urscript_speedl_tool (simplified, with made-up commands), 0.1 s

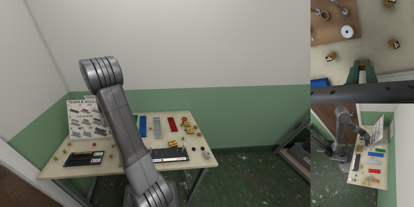R -220 654 505, 0 100 0, -100 0 2, 12. Base. Camera 678, 0 56 83, 100 0 0

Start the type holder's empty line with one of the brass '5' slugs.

speedl(in_tool([-0.001, 0.001, -0.090, 0.02, 0.02, 0.17]), a=5)
rq_move(255)
set_base([0.000, 0.000, 0.00])
